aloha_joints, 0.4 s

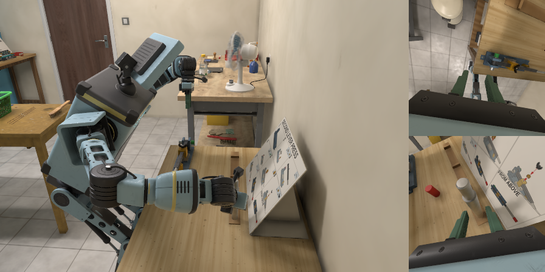R joints 129 64 -104 78 -42 65 106, 591 -354 84, 19 68 -71, 96 -27 0, 39. L joints 140 71 -77 131 -60 98 -114, 354 268 210, 0 -19 -98, 0 -98 19, 39. Torso joints 325. Base. Camera 569 -1184 732, -8 90 -43, 100 9 -1
[2.451, 1.231, -1.340, 2.281, -1.053, 1.715, -1.994, 0.35, 2.254, 1.117, -1.818, 1.367, -0.741, 1.126, 1.854, 0.36, 0.325, 0.000, 0.000, 0.000]

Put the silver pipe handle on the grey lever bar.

[2.451, 1.232, -1.340, 2.281, -1.052, 1.715, -1.994, 0.35, 2.216, 1.088, -1.820, 1.383, -0.747, 1.063, 1.860, 0.36, 0.325, 0.000, 0.000, 0.000]
